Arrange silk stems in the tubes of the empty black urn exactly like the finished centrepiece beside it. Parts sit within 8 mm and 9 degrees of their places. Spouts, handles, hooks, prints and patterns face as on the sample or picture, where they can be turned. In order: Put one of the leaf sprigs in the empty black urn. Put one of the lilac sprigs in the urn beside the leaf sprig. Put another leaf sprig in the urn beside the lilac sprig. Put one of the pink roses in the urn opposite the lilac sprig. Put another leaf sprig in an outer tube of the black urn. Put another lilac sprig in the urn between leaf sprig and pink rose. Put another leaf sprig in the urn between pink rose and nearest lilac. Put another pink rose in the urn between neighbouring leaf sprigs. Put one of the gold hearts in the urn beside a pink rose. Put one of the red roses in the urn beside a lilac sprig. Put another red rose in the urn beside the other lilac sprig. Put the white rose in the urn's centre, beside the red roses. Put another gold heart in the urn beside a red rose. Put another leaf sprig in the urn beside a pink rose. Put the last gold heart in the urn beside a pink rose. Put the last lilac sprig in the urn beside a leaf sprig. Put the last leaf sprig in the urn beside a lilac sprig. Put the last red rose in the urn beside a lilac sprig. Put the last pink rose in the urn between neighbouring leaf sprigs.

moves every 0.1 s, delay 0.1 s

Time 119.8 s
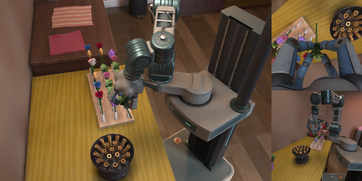C545 R492689419481596518416493446030t500478657i524500656m500527657r474500657e530621463

R504492472502480498500
R505492472502481498500
R506493471502481498500
R506494471502481498500
R506495471503480498500e506499474
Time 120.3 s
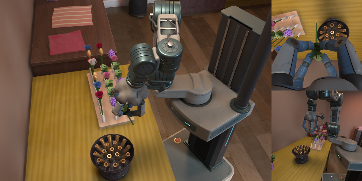C545 R495685404479597514440498420030t500478657i524500656m500527657r474500657e529621449

R505496471503480498500e508498475
R505498470502480499500e508499477
R502499472502481499500e507500478
R499501473502481499500e506500480
R498503472502481499500
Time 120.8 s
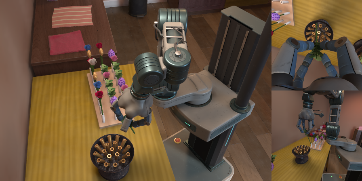C545 R496684389478597511472504404030t500478657i524500656m500527657r474500657e533621437

R497504473502481499500
R496505475502480499500
R496506475502480499500
R496506476503481500500
R496507477503481500500
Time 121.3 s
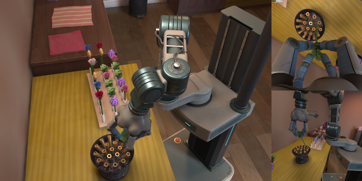C545 R495687375477597508507509401030t500478657i524500656m500527657r474500657e533622428

R495508477503481499500
R494509478504481499500
R493511477505481499500i488500495m501484493
R492514475505483500500
R489516478504487500500
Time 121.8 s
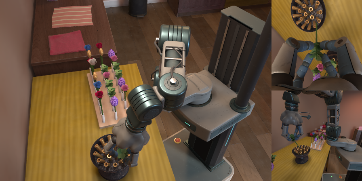C545 R492692362476597508541517410030t500478657i524500656m500527657r474500657e532625417

R490517488502492500500
R494516499501496500500
R498509503m501484493
R499503502m501484493
Rm501484493
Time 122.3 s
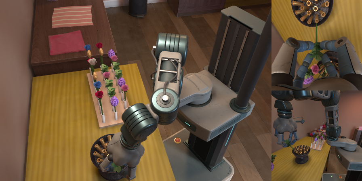C545 R488699359475597509550520416030t500478657i524500657m500527657r474500657e530627415

Rm501484493
Rm501484493
Rm501484493
Rm502484493
R500501503500500499500m502484493
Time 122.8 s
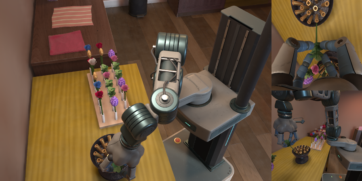C545 R488699359475597508550520416030t500478657i524500657m500527657r474500657e530627415

R500503506m502484493
R499507507m502484493
R498510507499501499500m502484493
R498512507m502484493
R498514508m502484493
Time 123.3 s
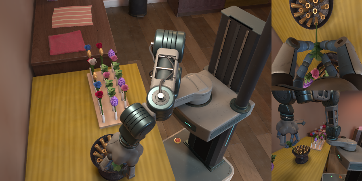C545 R487703362477597508549519415030t500478657i524500657m500527657r474500657e528626419

R499515508501499500500m502484493
R498514507m502484493
R499511504501500500500m502484493
R499507503501501500500m502484493
R500504501501500500500m502484493
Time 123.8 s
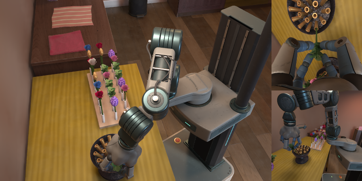C545 R487710365476597510549520415030t500478657i524500657m500527657r474500657e527627421

Rm502484493
Rm502484493
Rm502484493
Rm502484493
R500499500t500505498i494500498m501492497r507500497
Rt500500501i499500500m500499500r501500500
R500498500t500498500i502500500m500502500r498500500
R500497500t500496500i504500500m500504500r496500500
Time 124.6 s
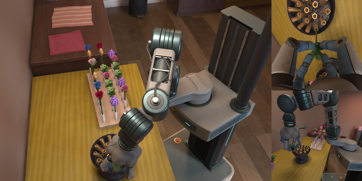C545 R487710365476597510550521416033t500477658i525500657m500528658r473500657e527627420

R502493499t500487500i511500500m500510500r490500500
R503487499t500483500i514500500m500515500r485500500
R505481502t500488500m500509500r490500500
R506476508500501500500i506500500m500503500r496500500
R506474521498503500500
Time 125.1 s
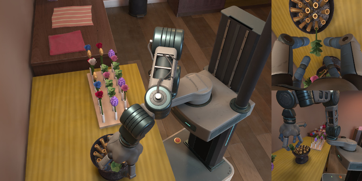C545 R488704365477597510550521416062t500460658i539500657m500541658r459500657e529625422

R506475536497505500500
R505479549495508500500
R504485554493510499500
R503491557493512499500
R503496558493513499500e502499570
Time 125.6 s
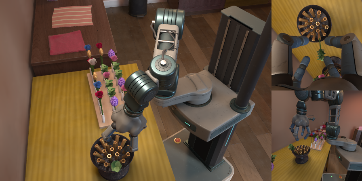C545 R491693387477597503538512409062t500460658i540500657m500540658r460500657e531620451

R503499558493514498500
R502501559493514498500
R501503558493514498500
R501505557493514498500
R501507558494514498500
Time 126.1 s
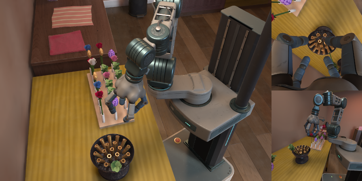C545 R492693417479598495515499401062t500460658i540500657m500540658r460500657e537624486

R500508558494514498500
R500510556494514498500
R499512556494515498500
R499515555494515498500
R498517555495515498500
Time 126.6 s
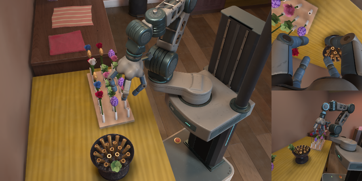C545 R492699446479597489488487402062t500460658i540500657m500540658r460500657e560632504

R497519554495515498500e536491496
R496522553495516498500e522483496
R496523552495514498500e511480496
R496524549497511499500e502482497
R496524541498508500500e494486499
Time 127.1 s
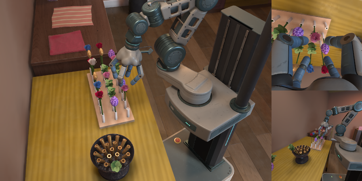C545 R491710474479597486463479410062t500460658i540500657m500540658r460500657e570625501

R496522529499505500500e490490501
R497516516e490494501
R498508507
hold
hold
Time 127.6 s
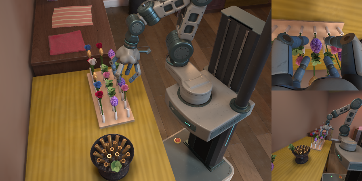C545 R489718485479597485458477412062t500460658i540500657m500540658r460500657e566622501

hold
R498509498t500505500i496500500m500495500r505500500
R496518497e484497502
R496519497t500505500i496500500m500495500r505500500e482496502
R497514498t500505500i496500500m500495500r505500500e486498501
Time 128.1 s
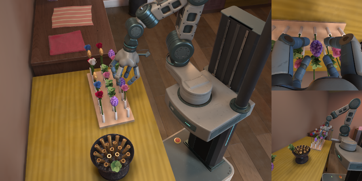C545 R488723484479597486458478412052t500465658i536500657m500536658r464500657e561621502

R498509498t500505500i496500500m500495500r505500500e492499501
R499505499t500505500i496500500m500495500r505500500e496500501
R500501500t500505500i496500500m500495500r505500500
Rt500505500i496500500m500495500r505500500
Rt500505500i496500500m500495500r505500500
